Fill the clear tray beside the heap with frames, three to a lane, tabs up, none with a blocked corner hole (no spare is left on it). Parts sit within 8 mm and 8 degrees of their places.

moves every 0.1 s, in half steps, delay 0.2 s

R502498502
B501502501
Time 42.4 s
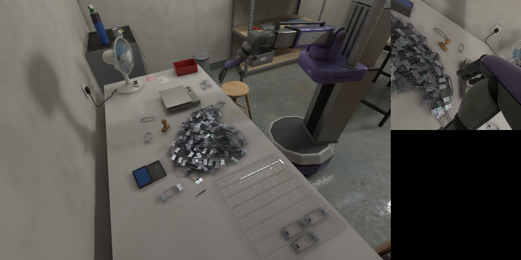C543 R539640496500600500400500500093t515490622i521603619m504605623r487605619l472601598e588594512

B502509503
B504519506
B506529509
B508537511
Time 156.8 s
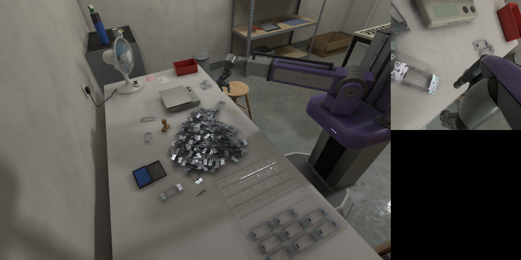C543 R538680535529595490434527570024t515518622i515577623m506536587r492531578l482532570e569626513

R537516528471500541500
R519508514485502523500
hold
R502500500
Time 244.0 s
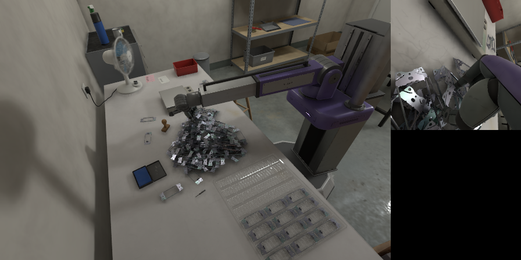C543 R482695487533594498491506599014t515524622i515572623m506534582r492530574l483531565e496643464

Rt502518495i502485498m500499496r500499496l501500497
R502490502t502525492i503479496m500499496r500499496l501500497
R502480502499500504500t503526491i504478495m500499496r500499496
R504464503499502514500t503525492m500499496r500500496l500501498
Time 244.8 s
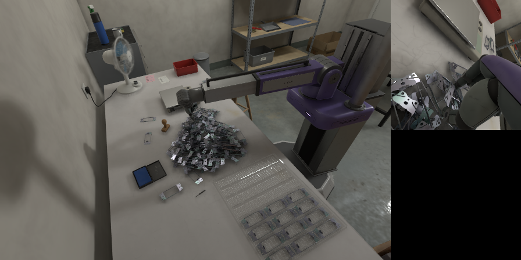C543 R481689487522597496491506599013t515524622i517571623m507532572r492528566l483531557e500638465

R502442498493504570500
R500438500496504556500
R500434500497504542500t504524493i502479495m500500499
R500440502499502524500
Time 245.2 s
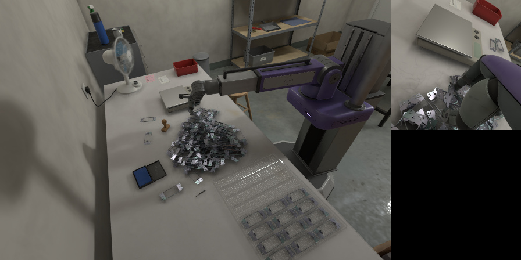C543 R479677487473596492491506599014t514522622i516569623m507533570r492528565l483531557e524628467

R502454500
R500474500
hold
R502498502
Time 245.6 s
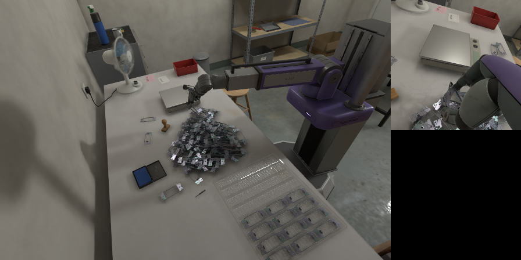C543 R479668487463593492491506599013t516523622i515570623m507533570r492528565l483531557e528623467

hold
hold
R497498483496494499500t502519495i502482497r500501498
R494496462490486498500t501515496i501485498
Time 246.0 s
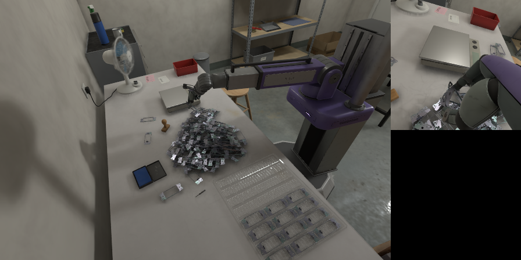C543 R479668487463593492491506599013t516523622i515570623m507533570r492528565l483531557e528622467

R486494430485474495500t501512497i501487498
R483492405481464494500t501511497i501490498
R482490384477458493500t501510498i501492499m500500501
R483490376475454493500i501493499m500500502r499500499
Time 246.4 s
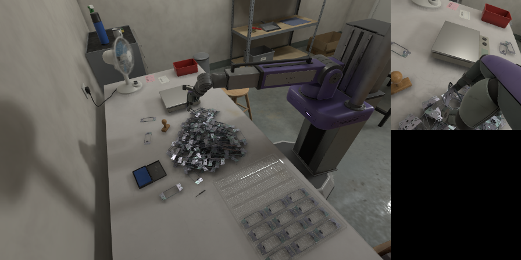C543 R477667474468592479477514596014t516522622i515570623m507533570r493529564l483531557e527620463

R488492371475452493500t500509498m500500503r499500500l501500502
R494492372475452495500t500509498i500494499m500500504r499500501l501500503
R499494371474452497500r500501502l501500504
R503496370474452499500t501508498m500501503l500500504
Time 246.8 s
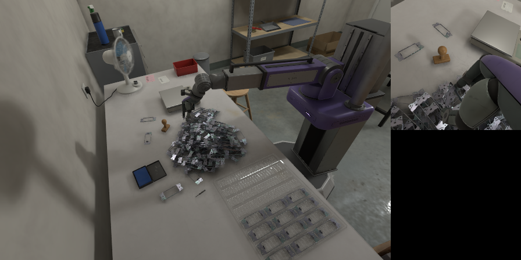C543 R474666449482589457451530582015t516522622i515571623m507532572r492529565l483531558e525617455

R507498369474452499500m500501503r500500501
R511498369474452499500t500507499r499500501l500500503
R517500371473452501500
R521502370471452502500m500500501
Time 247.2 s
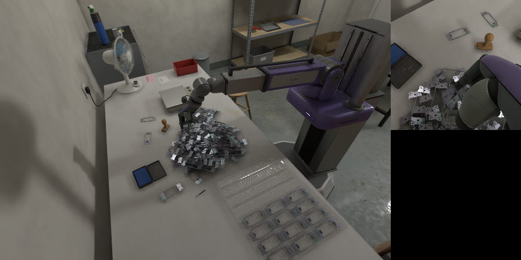C543 R476665423500580441429542557015t516523622i514572623m507533576r492529568l483531561e522617447

R525506370471454504500
R527506371471454504500m500500501l501500502
R531508372470456506500
R535510371468456506500
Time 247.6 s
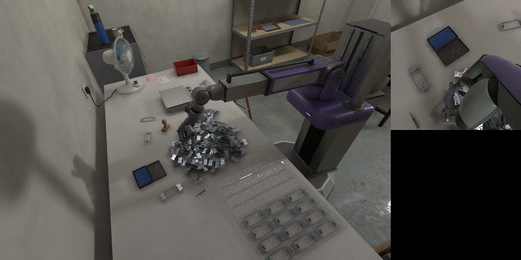C543 R480666398518569430416548525015t515522622i514571623m507533577r492530569l482531562e520622437

R539512373466460507500
R540514376463460509500
R542518376463464511500
R544520377461466510500
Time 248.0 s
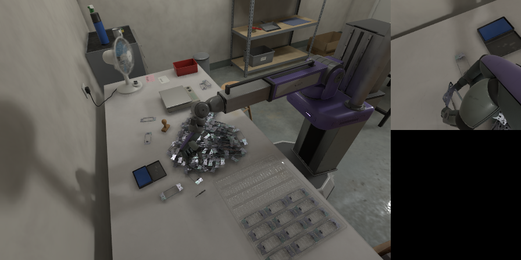C543 R488668372536555425411545491015t515522622i514571623m507533577r492530570l482531563e519630426

R548524377459470512500
R548528377456472513500
R550532380456478515500
R547536381456484515500
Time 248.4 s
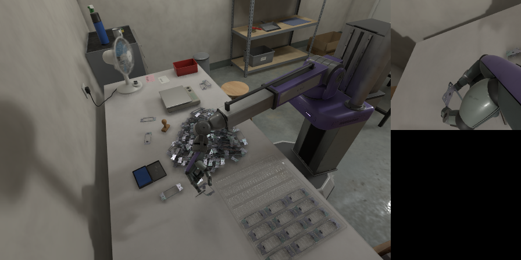C543 R497672348548539421413532462015t515522622i514571623m507533577r492530570l482531563e519645412

R545544385456492515500
R539548394456496515500
R524548425465502513500
R509544459477504512500
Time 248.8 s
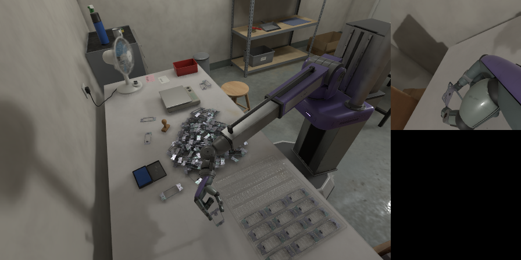C543 R505680325552521417414510449015t515522622i514571623m507533577r492530570l482531563e523664396

R494534499499504512500
R487522522519500516500
R485508532540500525500
R486506530553500532500t498507498i501493499m499500501r500500499
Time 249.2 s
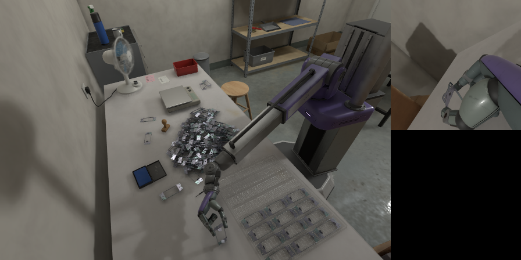C543 R504687322549522416413500450015t515522622i515571623m507533577r492530570l482531563e523673393

R486504526562500538500
R487504522564500538500
R490504520566500538500
R492508519566500538500t501507499
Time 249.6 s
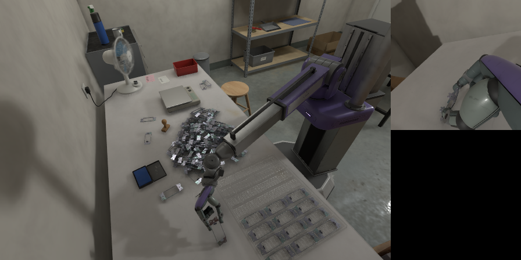C543 R501690327540561431413500450015t513522622i515571623m506533578r492530570l482531563e524658392

R494510517566500538500
R495514513566500538500
R496518511566500538500
R496520509566500538500
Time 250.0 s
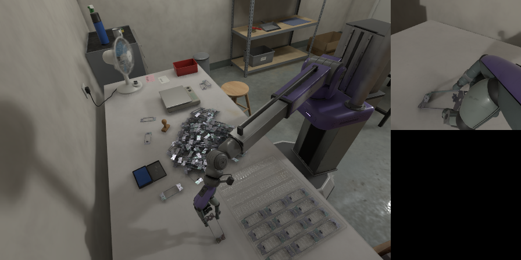C543 R499694332521591464413500450015t513522622i515571623m506533578r492530570l482531563e530647383

R498520508566500538500
R501516504562500536500
R502500498551500531500t502508499i501494500
R505478495536500522500
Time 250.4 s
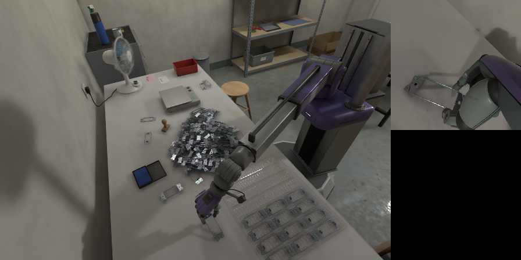C543 R497698334497600505413500450015t514522622i515571623m506533578r492530570l482531563e538645367

R508452493522500513500
R508436491
R508440491
R507458495
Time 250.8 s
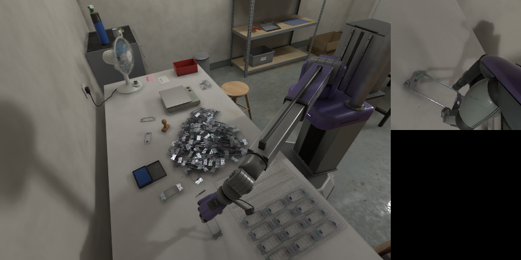C543 R498691334487597522413500450015t515522623i515571623m506533578r492530570l482531563e543640359

R504476499
R502490500
hold
hold
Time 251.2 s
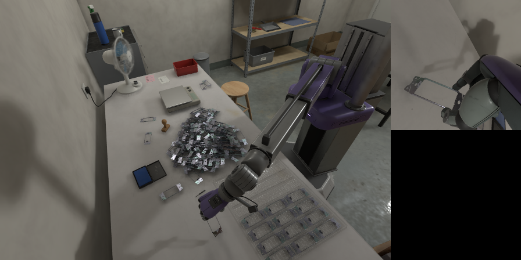C543 R498685333487597523413500450015t515522623i515571623m506533578r492530570l482531563e544635358

hold
hold
hold
R499496504
hold
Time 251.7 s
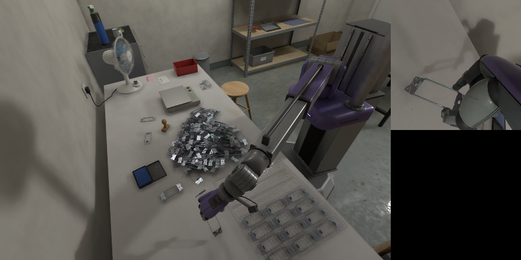C543 R498685333487597523413500450015t515522623i515571623m506533578r492530570l482531563e544635358

hold
hold
R518494502496506497500
R539490500493514494500
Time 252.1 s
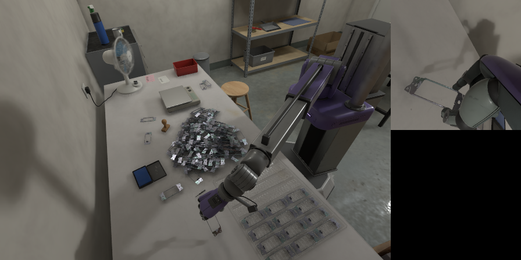C543 R498685333487597523413500450015t515522623i515571623m506533578r492530570l482531563e543635358

R573482501488528491500
R597478504482538488500
R619478507481548486500
R626482512479554485500
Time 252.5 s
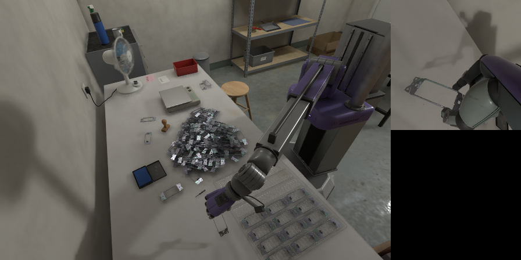C543 R510683332495598517407501464015t515522623i515571623m506533578r492530570l482531563e553632358

R631486519481558486500
R632490526482560488500
R630494533484562488500
R629498539486562491500
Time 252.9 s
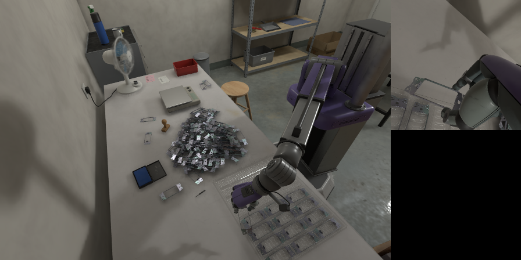C543 R532681334506600504400506495015t515522623i515571623m506533578r492530570l482531563e567629359

R624504551489564494500
R623508557493564496500
R619514566496566501500
R614518571497564504500
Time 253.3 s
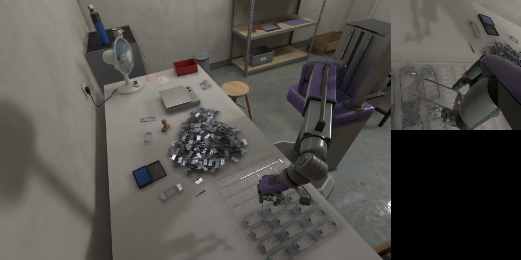C543 R559682343509599490409512540015t515522623i515571623m506533578r492530570l482531563e593629363

R610524580500564508500
R605528585502562511500
R594530587506558511500
R582530585508552512500
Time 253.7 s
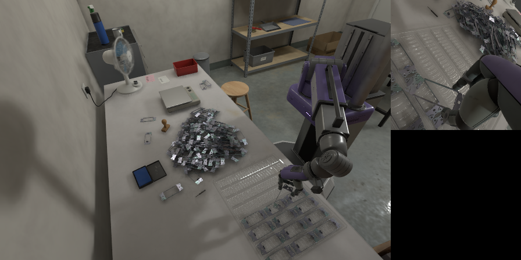C543 R580686357498599487433509573015t515522623i515571623m506533578r492530570l482531563e611633370

R563524570508540510500
R541516549507526508500
R521508527505514505500
hold
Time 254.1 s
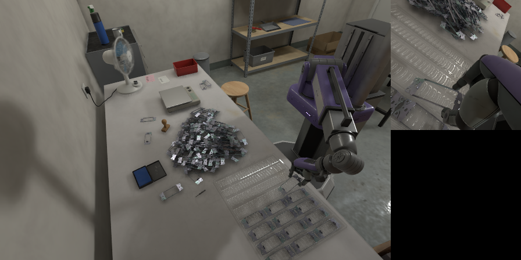C543 R592691371487599492455501589015t515522623i515571623m506533578r492530570l482531563e621639376

hold
R500500502500500498500
hold
R500504502
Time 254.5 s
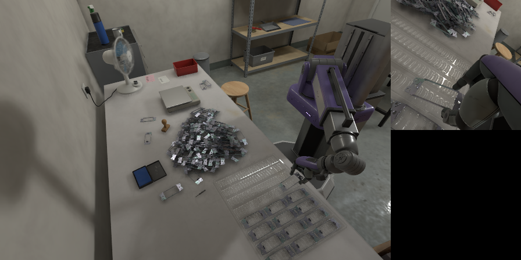C543 R593691372486599494457500590015t515522623i515571623m506533578r492530570l482531563e622640376

R498512500
R498524500500500502500
R498532502
R500532502
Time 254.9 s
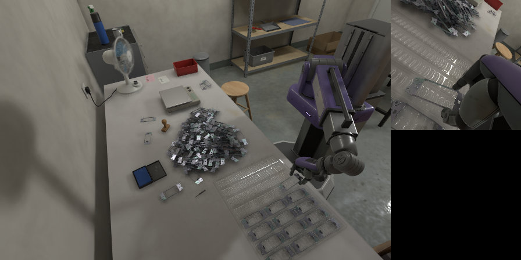C543 R593694371486599494457500590015t515522623i515571623m506533578r492530570l482531563e622642375

R502522502
R504512503
hold
R500500502t502507498i500494499
